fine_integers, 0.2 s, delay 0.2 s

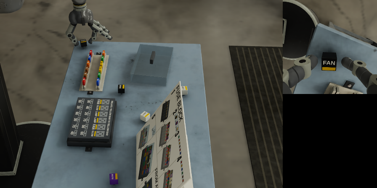R 360 179 887, 0 0 -100, 97 25 0, 45, tips 0 -36 175, 30 125 157, 0 33 178, -30 125 157. Camera 574 -1607 2027, 3 77 -64, 100 -4 0
35976,17860,88656,19175,24861,-19,4511,0,-3553,17543,3034,12472,15698,0,3288,17822,-3034,12473,15697

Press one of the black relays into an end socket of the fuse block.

35973,17845,88667,19177,24858,-18,2190,0,-2415,17601,3034,12396,15680,0,2029,17824,-3034,12397,15678
